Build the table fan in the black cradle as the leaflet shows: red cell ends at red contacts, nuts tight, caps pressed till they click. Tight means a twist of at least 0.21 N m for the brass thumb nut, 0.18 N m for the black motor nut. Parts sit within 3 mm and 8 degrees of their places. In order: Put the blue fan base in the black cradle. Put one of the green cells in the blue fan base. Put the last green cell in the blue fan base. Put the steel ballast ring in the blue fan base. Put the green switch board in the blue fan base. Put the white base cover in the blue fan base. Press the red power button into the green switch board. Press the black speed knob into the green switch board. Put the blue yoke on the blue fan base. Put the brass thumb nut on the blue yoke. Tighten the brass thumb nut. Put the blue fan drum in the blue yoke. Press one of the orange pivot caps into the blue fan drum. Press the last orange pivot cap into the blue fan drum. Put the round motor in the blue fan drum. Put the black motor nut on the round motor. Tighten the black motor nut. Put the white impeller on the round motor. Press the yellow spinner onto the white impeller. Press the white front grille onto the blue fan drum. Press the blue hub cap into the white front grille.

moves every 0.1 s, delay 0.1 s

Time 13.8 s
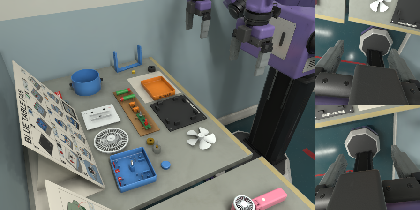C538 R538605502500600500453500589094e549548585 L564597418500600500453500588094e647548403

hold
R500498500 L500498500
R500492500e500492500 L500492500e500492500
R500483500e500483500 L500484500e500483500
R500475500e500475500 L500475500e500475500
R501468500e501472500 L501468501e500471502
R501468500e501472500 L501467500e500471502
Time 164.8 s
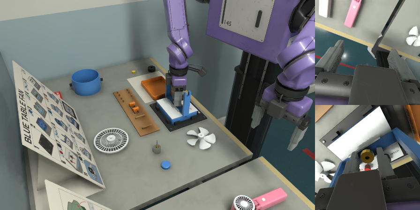C538 R519656454500600500476500597038e505529494 L575621370500600500436500577094e620506407

R500500500500430500500e468519519
R500500500500429500500
R499500500500429500500
R499500500500429500500e475522517
R500500500500429500500
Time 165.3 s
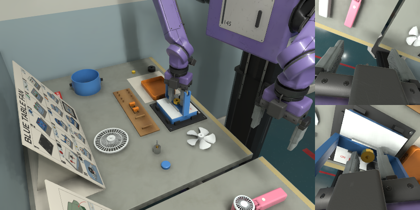C538 R519656454500600500404500528038e493537501 L575621370500600500436500577094e620506407

R500500500500429500500e479522516
R500500500500429500500
R500500500500429500500e484521514
R500500500500429500500
R500500500500429500500
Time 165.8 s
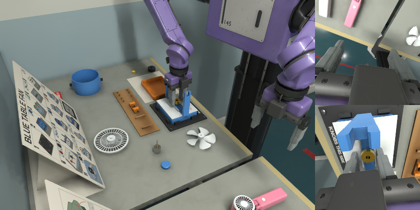C538 R519656454500600500428500431038e485546507 L575621370500600500436500577094e620506407

R500500500500429499500e489518511
R500500500500429499500
R499500500500429500500e490519511
R499500500499429500500
R500500500499429500500
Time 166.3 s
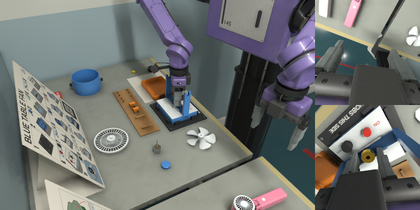C538 R519656454500600501524501403038e481553511 L575621370500600500436500577094e620506407

R500500500499429500500e494517508
R500500500500429500500
R500500500500429500500e495516507
R500500500500431500500
R500500500500439500500e496513506
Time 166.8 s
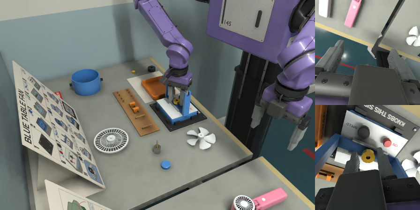C538 R519656454500600500596500472038e479559514 L575621370500600500436500577094e620506407

R500500500500452500500
R500500500500471500500
hold
hold
hold
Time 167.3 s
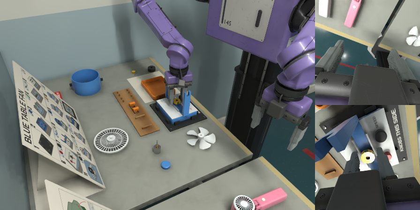C538 R518656454500600500597500525038e478561515 L575621370500600500436500577094e620506407

hold
R500500500500500500462
hold
hold
hold
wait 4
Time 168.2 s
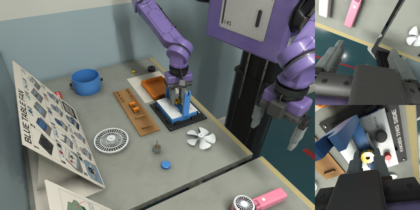C538 R519656454500600500597500525027e478561515 L575621370500600500436500577094e620506407

R500500500500507500500
R500499500499522499500
R500499500499540499500e501494500
R500499500500555500500
R500499501500564500500e503490496
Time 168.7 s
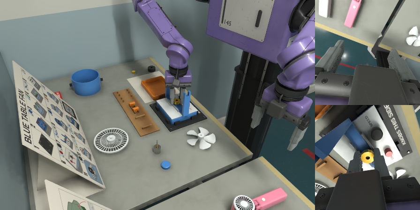C538 R518656454500600500599500487027e479559515 L575621370500600500436500577094e620506407

R500499501500569500500
R500499501500571500500
R500499500500571499500e505485494
R500499500500571499500
R500500500500571499500e506487493
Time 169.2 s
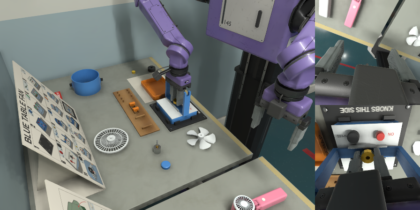C538 R519656454500600500541499409027e481553512 L575621370500600500436500577094e620506407

R500500500501572500500
R500500501501572500500e508485491
R500499501500571500500
R500499501500571500500e509484492
R500499501500571500500
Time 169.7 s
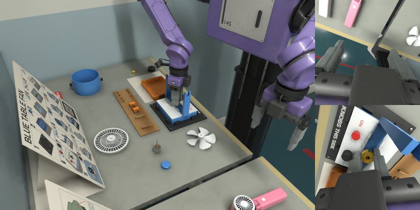C538 R519657454500600500441500419027e485547508 L575621370500600500436500577094e620506407

R500499501500571499500
R500499501501571499500e515482487
R500500501501571499500
R500500501501571500500e517483486
R500500501501572500500
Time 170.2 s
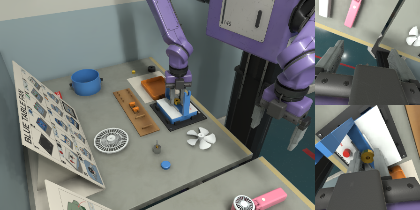C538 R519657454500600499401500511027e492538502 L575621370500600500436500577094e620506407

R500500501501572499500
R500500501500571499500e525480484
R500500501500571499500
R500500501500571500500e528483483
R500500501500568500500
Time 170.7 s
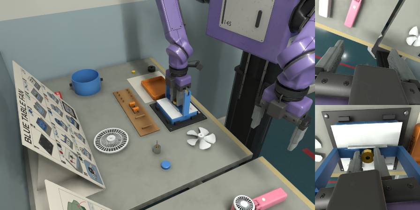C538 R519657454500600500460501592027e503530495 L575621370500600500436500577094e620506407

R500500501500561500500
R500500500500548500500
R500499500500529500500
hold
hold
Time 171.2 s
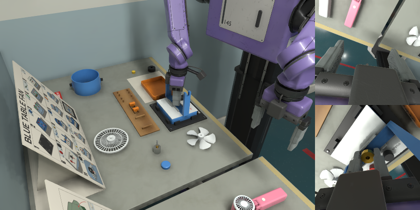C538 R519657454500600500522500598027e511526491 L575621370500600500436500577094e620506407

hold
hold
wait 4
R500498500500500500511
hold
hold
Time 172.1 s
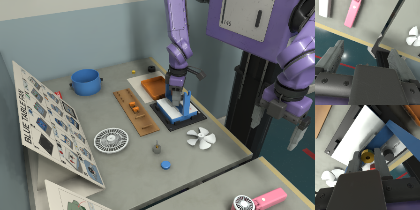C538 R518656454500600499522500597038e511526491 L575621370500600500436500577094e620506407

R500500501
R500500501500494500500
R500500501501478500500e488505506
R500500500501460500500
R500500500500444500500e473513514
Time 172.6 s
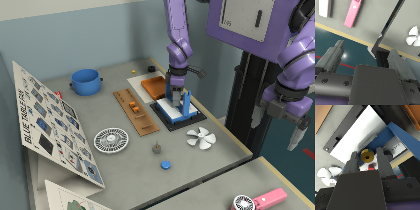C538 R519656454500600500501500600038e508527492 L575621370500600500436500577094e620506407

R500500500500435500500
R500500500500431500500e469518518
R500500500500430500500
R499500500499429500500e472522519
R499500500499429500500
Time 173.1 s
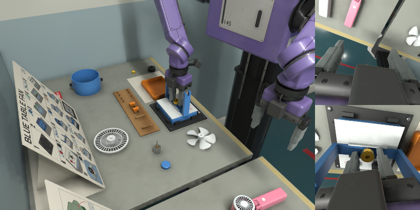C538 R519656454500600500417500556038e496535500 L575621370500600500436500577094e620506407

R500500500500429500500e477522517
R500500500500429500500
R500500500500429500500e482521514
R500500500500429500500
R500500500500429500500e486520512
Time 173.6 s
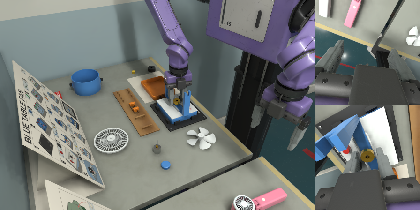C538 R519656454500600500410500456038e487543506 L575621370500600500436500577094e620506407

R500500500500429500500
R500501500500429500500e488520511
R500500500499429500500
R500500500499429500500e491518510
R500500500500429500500
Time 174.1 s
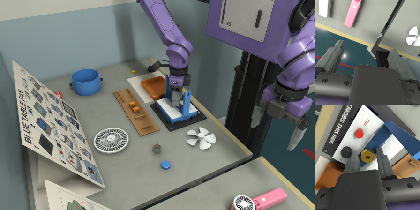C538 R518656454500600500494500400038e482551511 L575621370500600500436500577094e620506407

R500500500500429500500e493517508
R500500500500429500500
R500500500500429500500e494515508
R500500500499429500500
R500500500499429500500e494515510
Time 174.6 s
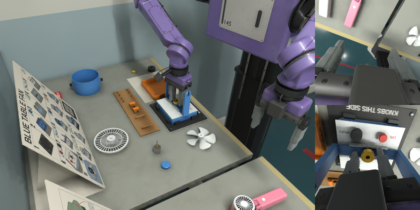C538 R518656454500600500583500445038e480557514 L575621370500600500436500577094e620506407

R500500500500432500500
R500500501500439500500e496513507
R500500500500452500500
R500500500500471500500
R500500500500486500500
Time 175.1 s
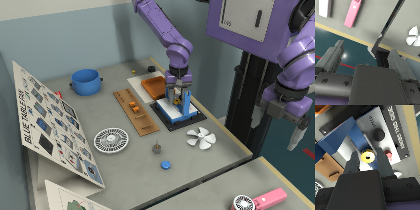C538 R519656454500600500597500522038e478562516 L575621370500600500436500577094e620506407

hold
R500500500
hold
R500500500500501500462
hold
hold
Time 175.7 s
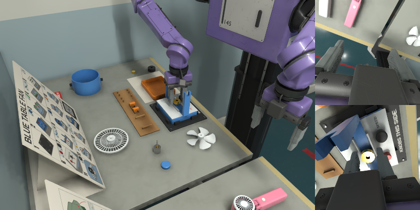C538 R519656454500600500597500526025e478562516 L575621370500600500436500577094e620506407

hold
R500500500500501500500
R500500500500514500500
R500500500500531500500e500496500
R500500500500549500500
R500500500500561500500
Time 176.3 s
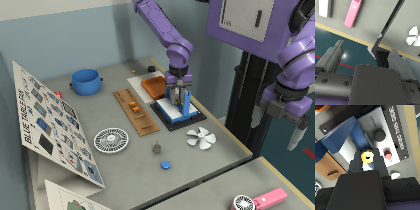C538 R519656454500600500600500505025e478561515 L575621370500600500436500577094e620506407

R500500500500567500500e503489495
R500500500500570500500
R500500500500571500500
R500500500500571500500e505486493
R499500500500571500500
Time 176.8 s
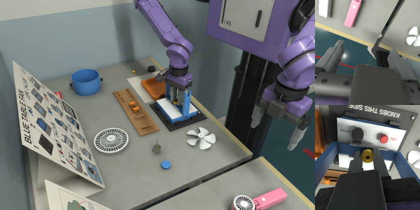C538 R519656454500600500559500419025e480555512 L575621370500600500436500577094e620506407

R499500500500571500500e506486493
R499500500500572500500
R499500500500572500500e508485491
R499500500500571500500
R500500501500571500500e510485490
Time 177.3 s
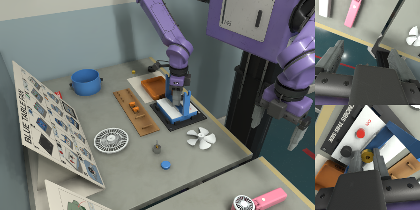C538 R519656454500600500459500409025e484548509 L575621370500600500436500577094e620506407

R500500501500571500500
R500500501500572500500
R500500501500571500500e515481487
R500500501500571500500
R500500501500571499500e517482487
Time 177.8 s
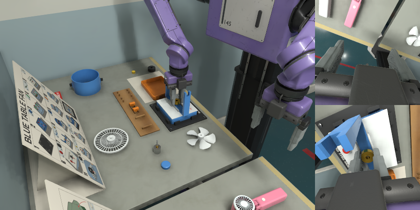C538 R519656454500600500401500490025e490540504 L575621370500600500436500577094e620506407

R500500501500572499500
R500500501501572499500e522481485
R500500501501571499500e524482484
R500500501501571500500e526483483
R500500501500571500500
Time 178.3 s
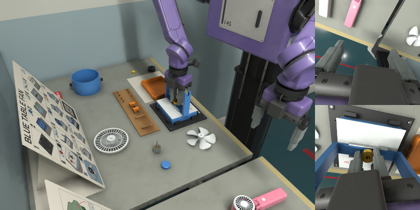C538 R518656454501600500442501581025e499532497 L575621370500600500436500577094e620506407

R500500501500565500500
R500500500501556500500e524489486
R500500500501538500500
hold
R500500500500507500500
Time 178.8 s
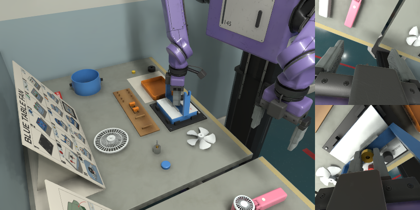C538 R519657454501600500519500598025e508527492 L575621370500600500436500577094e620506407

hold
hold
hold
R500500500500500500513
hold
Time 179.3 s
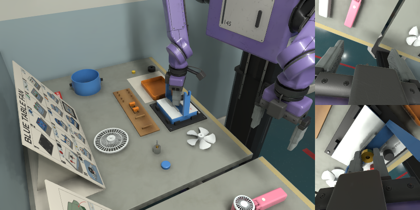C538 R518657454501600499522500597027e509527492 L575621370500600500436500577094e620506407

hold
hold
R500500500501494500500
R500500501501478501500
R500500501501460501500e483508509
R500500500500444501500
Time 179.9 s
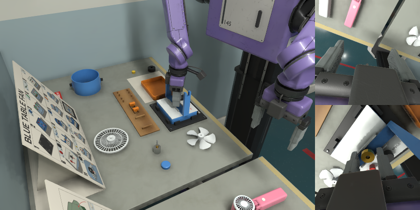C538 R519657454500600500509500600038e507528493 L575621370500600500436500577094e620506407

R500500500500435500500e470517517
R499500500500431500500
R499500500500430500500e470521519
R499500500500429500500
R500500500500429500500e476522517
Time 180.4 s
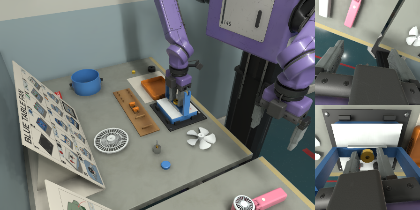C538 R518657454500600500423500564038e494536500 L575621370500600500436500577094e620506407

R500500500501429500500
R500500500501429500500e481521514
R500500500500429500500
R500500500500429500500e484520514
R500500500500429500500
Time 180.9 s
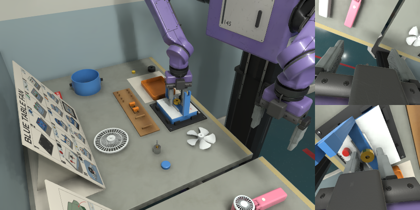C538 R518657454500600500406500465038e486544506 L575621370500600500436500577094e620506407

R500500500500429500500e488519512
R500500500500429500500
R500500500501429500500e490518510
R500500500501429500500
R500500500500429500500
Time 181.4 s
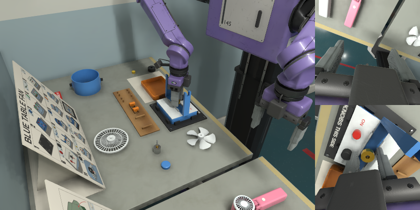C538 R519656454500600500473500404038e483550510 L575621370500600500436500577094e620506407

R500500500500429500500e493516509
R500500500500429499500
R500500500500429500500e494516509
R500500500500429500500
R500500501500428500500e496515507
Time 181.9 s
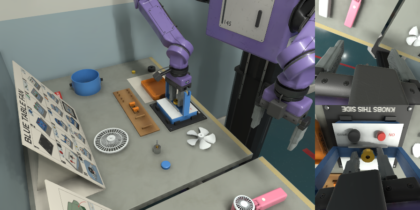C538 R518657454500600500577501436038e479558514 L575621370500600500436500577094e620506407

R500500500500431500500
R500500500500439499500
R500500500500452500500e498510504
R500500500500471500500
hold
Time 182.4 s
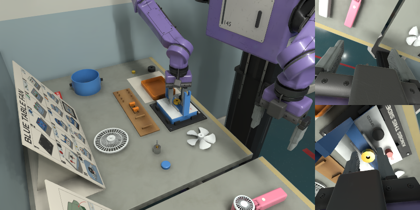C538 R518657454500600500598500520038e478563516 L575621370500600500436500577094e620506408

R500500500
hold
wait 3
R500501500
hold
hold
